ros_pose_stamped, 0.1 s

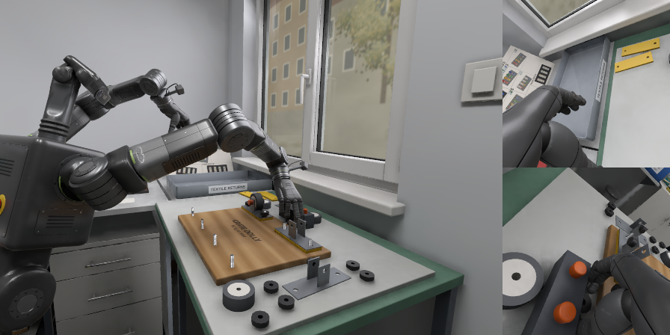R 536 -529 28, 0 0 -100, -67 -75 0, 39, tips 15 20 124, 24 73 126, 6 74 125, -10 40 66, -22 39 60. L 497 -86 278, 0 0 -100, -100 0 0, 96, tips 15 12 123, 21 -106 124, 4 -106 125, -13 -107 122, -28 -104 102. Base. Camera -259 -816 335, 86 48 -15, 49 -87 2
right_pose: {position: {x: 0.5357, y: -0.5292, z: 0.0280}, orientation: {x: -0.934, y: 0.357, z: 0.000, w: 0.002}}
right_gripper: {position: 0.0386}
right_thumb: {thumb_x: 0.0150, thumb_y: 0.0198, thumb_z: 0.1243}
right_index: {index_x: 0.0238, index_y: 0.0732, index_z: 0.1255}
right_middle: {middle_x: 0.0062, middle_y: 0.0736, middle_z: 0.1249}
right_ring: {ring_x: -0.0100, ring_y: 0.0399, ring_z: 0.0660}
right_little: {little_x: -0.0217, little_y: 0.0386, little_z: 0.0598}
left_pose: {position: {x: 0.4971, y: -0.0858, z: 0.2784}, orientation: {x: 0.708, y: -0.707, z: -0.001, w: 0.000}}
left_gripper: {position: 0.0960}
left_thumb: {thumb_x: 0.0151, thumb_y: 0.0120, thumb_z: 0.1231}
left_index: {index_x: 0.0211, index_y: -0.1057, index_z: 0.1242}
left_middle: {middle_x: 0.0040, middle_y: -0.1062, middle_z: 0.1253}
left_ring: {ring_x: -0.0125, ring_y: -0.1069, ring_z: 0.1216}
left_little: {little_x: -0.0281, little_y: -0.1044, little_z: 0.1022}
base: {forward: 0.0000, left: 0.0000, turn_left: 0.000}

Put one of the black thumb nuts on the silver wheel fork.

right_pose: {position: {x: 0.5360, y: -0.5293, z: 0.0280}, orientation: {x: -0.934, y: 0.357, z: 0.000, w: 0.002}}
right_gripper: {position: 0.0292}
right_thumb: {thumb_x: 0.0150, thumb_y: 0.0242, thumb_z: 0.1243}
right_index: {index_x: 0.0238, index_y: 0.0676, index_z: 0.1256}
right_middle: {middle_x: 0.0062, middle_y: 0.0699, middle_z: 0.1249}
right_ring: {ring_x: -0.0103, ring_y: 0.0400, ring_z: 0.0660}
right_little: {little_x: -0.0213, little_y: 0.0387, little_z: 0.0595}
left_pose: {position: {x: 0.4973, y: -0.0861, z: 0.2780}, orientation: {x: 0.707, y: -0.707, z: -0.001, w: 0.001}}
base: {forward: 0.0000, left: 0.0001, turn_left: 0.000}
